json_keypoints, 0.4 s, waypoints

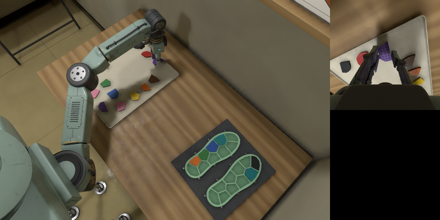R 812 260 54, 0 0 -100, -42 -91 0, 33. Base. Camera 393 -278 962, 27 30 -91, 75 -66 0
{"arm": {"points": [811.5, 259.7, 174.3, 822.9, 283.9, 54.4, 800.7, 235.5, 54.3]}, "base": [0.0, 0.0, 0.000]}

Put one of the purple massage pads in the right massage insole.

{"arm": {"points": [780.2, 161.9, 189.4, 797.5, 175.7, 69.5, 763.1, 149.0, 69.4]}, "base": [-0.2, 0.1, 0.000]}
